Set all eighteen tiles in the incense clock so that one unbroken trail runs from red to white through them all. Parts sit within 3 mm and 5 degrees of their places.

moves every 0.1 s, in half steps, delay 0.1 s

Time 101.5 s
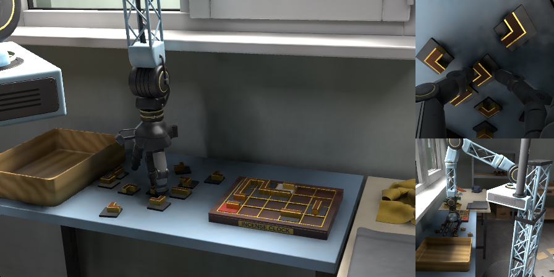C519 R461647592501600497464503593031t500472676i530623659m500526678r470624657e452463581

Rt500506499
Rt500503499m500496500
Rt500500499m500496500
Rt500501500m500499500
Rt500505498i500498502m500494498r500498501
Rt500510497i500493506m500490496r500495505
Rt500511496m500487495r500493506
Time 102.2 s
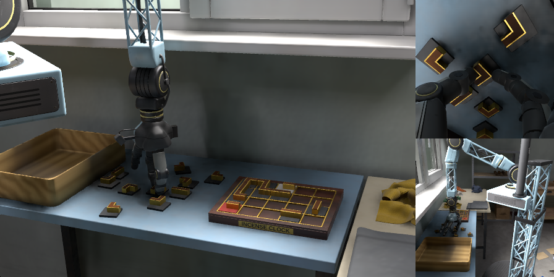C519 R461647592501600497464503593022t500476676i530624657m500521678r470624658e452463581

Rt500510497i500492506r500492506
R500498500i500492506m500487495r500492506
R500486500i500492506r500492506
R504472498500504500500i500492505r500492505
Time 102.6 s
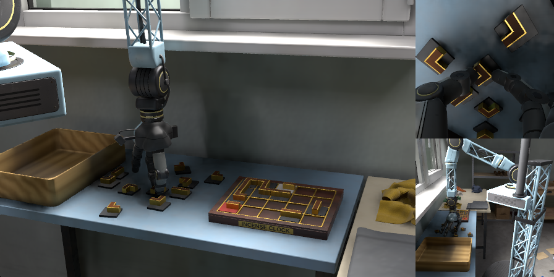C519 R461648591501600497464503593020t500478675i530616664m500521677r470615665e452464581

R519462488500518500500i500492505r500492505
R539462477500536500500i500492505r500492505
R561468464501556498500i500492505r500492505
R575474456501572498500i500492505r500492505
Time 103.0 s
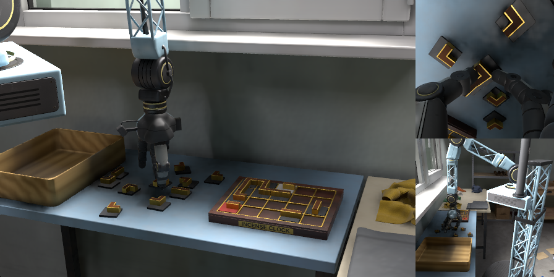C519 R465641589501600497477503597020t500478675i530606670m500521677r470606671e454457577

R582480451503578499500
R585482450503580499500
R584486448502580501500
R582488451500578500500
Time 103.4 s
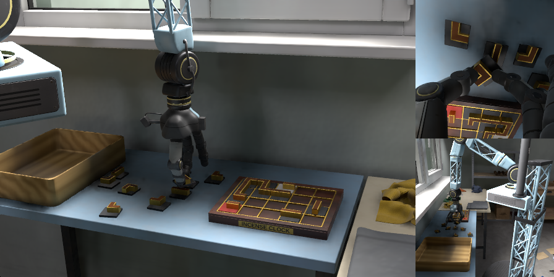C519 R482636579501600499533501595020t500478675i530599675m500521677r470599675e466453566

R585490450501578498500e537496464
R585492450501578498500
R585496450503578499500
R583498449502578501500
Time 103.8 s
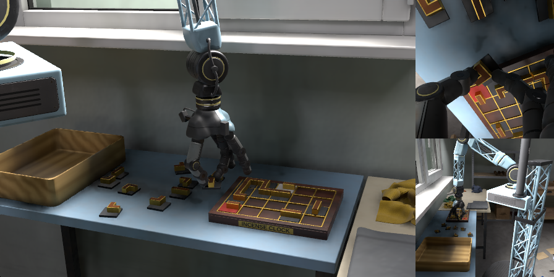C519 R500634568500600499580500560020t500478675i530598675m500521677r470598675e475452557

R585500450500578500500
R582500451500578500500
R583502449503578499500
R586502449503578499500
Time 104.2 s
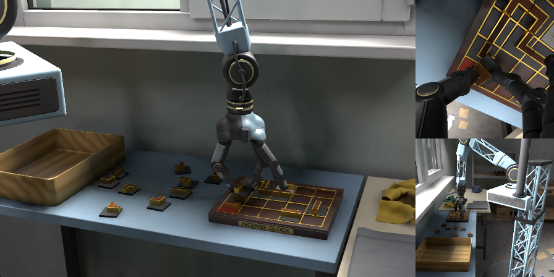C519 R517634558499600500600501506020t500478675i530598675m500521677r470598675e483455551

R586502449500578500500
R584504452500578500500
R582506451502578501500
R583504449502576501500
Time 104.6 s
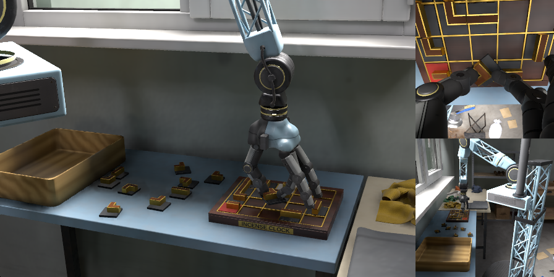C519 R536635547499600501586501449020t500478675i530598675m500521677r470598675e488460549

R572504457500566500500e514540511
R556504468500554500500e511536513
R539502477500538500500e510526506
R526500483500524500500
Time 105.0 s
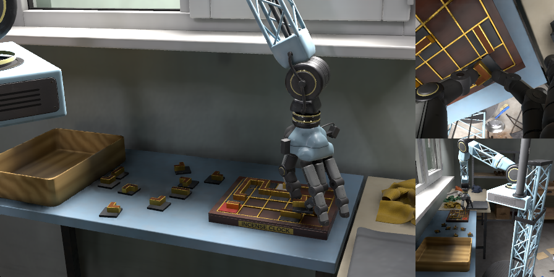C519 R551636538499600503551503414020t500478675i530598675m500521677r470598675e492468551

R512500491500512500500
hold
R500500500
hold
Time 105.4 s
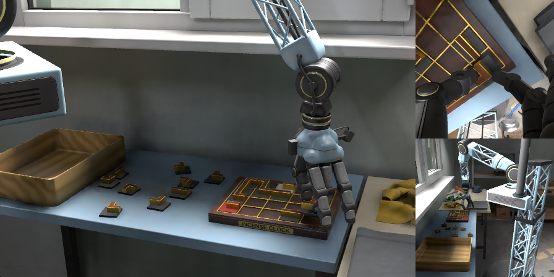C519 R555636536499600503540503409020t500478675i530598675m500521677r470598675e493470551

R500500500
R500502500498498499500
R500506500497496498500
R500512500497496498500
R501516498
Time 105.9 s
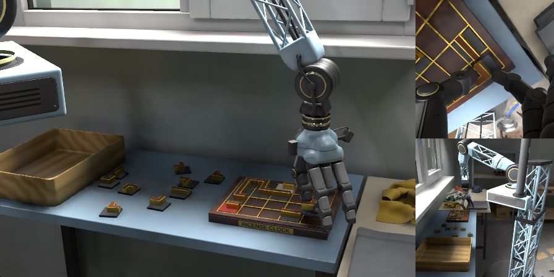C519 R555637536500600502542502409020t500478675i530598675m500521677r470598675e493471551

R501520498497500501500
R500520500
R499518502500500500500
R500514500
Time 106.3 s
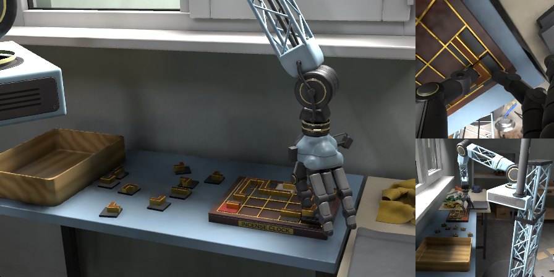C519 R555641536499600500542500409020t500478675i530598675m500521677r470598675e494475553

R501508498
R500504500t500506498m500490497
Rt500502499m500496499
R500502500t500499500m500501500
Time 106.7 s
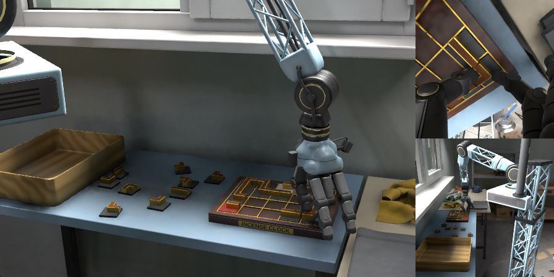C519 R555643535500600500542500409020t500478675i530598675m500521677r470598675e495476552

hold
Rt500499500m500501500
Rt500498500m500501500
Rt500496500m500503500
Rt500495500m500504500
Rt500495500m500505500
hold
